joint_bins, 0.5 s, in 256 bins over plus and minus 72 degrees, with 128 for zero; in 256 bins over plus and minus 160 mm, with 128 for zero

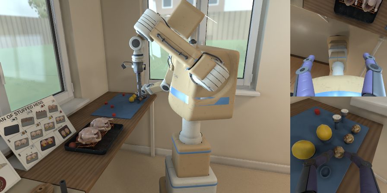R joints 2 37 31 51 7 -36 133, 256 -842 35, 18 -75 -64, -97 -23 0, 26, tips 0 -21 146, 0 21 146. L joints 131 -12 -94 89 -77 39 -76, 283 -21 373, 0 0 -100, 0 -100 0, 126, tips 0 75 146, 0 -74 147. Torso joints 587. Base. Camera 303 954 659, -5 -95 -32, -100 6 -3

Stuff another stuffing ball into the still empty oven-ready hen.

118 129 132 151 124 112 132 21 128 128 128 128 128 128 128 128 128 128 128 128 128 255 128 128 128 128 128 128 128 128 128 128
